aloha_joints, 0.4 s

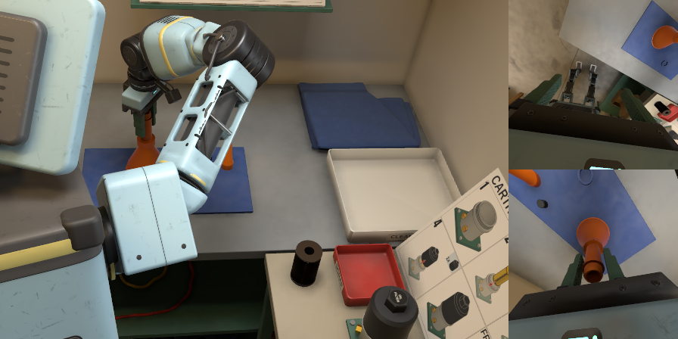R joints -32 137 30 92 120 -60 162, 523 -364 152, 0 1 -100, -70 71 0, 37. L joints 126 3 -67 94 -72 112 -83, 364 -39 381, 0 0 -100, 0 -100 0, 110. Torso joints 451. Base. Camera -547 -108 1129, 63 -32 -71, -37 -93 9
[2.200, 0.060, -1.168, 1.637, -1.265, 1.954, -1.452, 1.00, -0.556, 2.394, 0.531, 1.606, 2.087, -1.047, 2.834, 0.34, 0.451, 0.000, 0.000, 0.000]

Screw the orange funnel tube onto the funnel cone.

[2.200, 0.060, -1.169, 1.636, -1.265, 1.954, -1.452, 1.00, -0.564, 2.385, 0.547, 1.605, 2.074, -1.057, 2.735, 0.37, 0.451, 0.000, 0.000, 0.000]
